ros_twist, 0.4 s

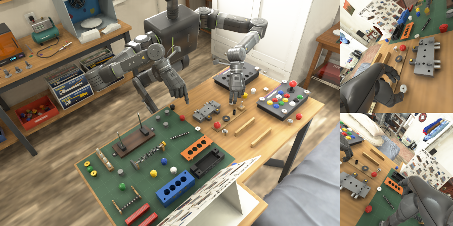R 427 -300 993, 0 0 -100, 100 1 0, 72, tips 15 -12 123, 15 105 124, 6 44 74, -10 40 66, -21 39 59. L 508 -16 850, 0 0 -100, -71 70 0, 32, tips 15 -23 124, 24 -70 125, 6 -70 125, -10 -40 66, -22 -39 59. Base. Camera 1110 -812 1735, -59 39 -70, 63 77 -10

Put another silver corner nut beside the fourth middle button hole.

right_twist: {linear: {x: 0.000, y: 0.000, z: 0.000}, angular: {x: 0.00, y: 0.00, z: 0.00}}
right_gripper: {position: 0.072}
right_thumb: {thumb_x: 0.000, thumb_y: 0.000, thumb_z: 0.000}
right_index: {index_x: 0.000, index_y: 0.000, index_z: 0.000}
right_middle: {middle_x: 0.000, middle_y: 0.000, middle_z: 0.000}
right_ring: {ring_x: 0.000, ring_y: 0.000, ring_z: 0.000}
right_little: {little_x: 0.000, little_y: 0.000, little_z: 0.000}
left_twist: {linear: {x: -0.002, y: 0.001, z: -0.067}, angular: {x: 0.00, y: 0.00, z: 0.00}}
left_gripper: {position: 0.032}
left_thumb: {thumb_x: 0.000, thumb_y: 0.000, thumb_z: 0.000}
left_index: {index_x: 0.000, index_y: 0.000, index_z: 0.000}
left_middle: {middle_x: 0.000, middle_y: 0.000, middle_z: 0.000}
left_ring: {ring_x: 0.000, ring_y: 0.000, ring_z: 0.000}
left_little: {little_x: 0.000, little_y: 0.000, little_z: 0.000}
cmd_vel: {linear: {x: 0.000, y: 0.000}, angular: {z: 0.000}}
